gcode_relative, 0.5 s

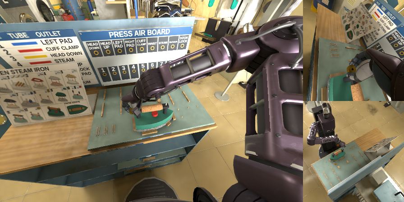R 400 45 176, 0 0 -100, 61 79 0, 19, tips 13 23 105, 20 54 105, 5 55 105, -8 34 48, -18 34 44. Base. Head -6 47. Camera 130 -10 520, 68 -7 -73, -10 -99 0

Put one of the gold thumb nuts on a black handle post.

G91 G1 X24.6 Y-16.9 Z10.6 A0.4 B0.2 C-9.6 S4.0
M100 (ring) -0.8 1.6 -1.7
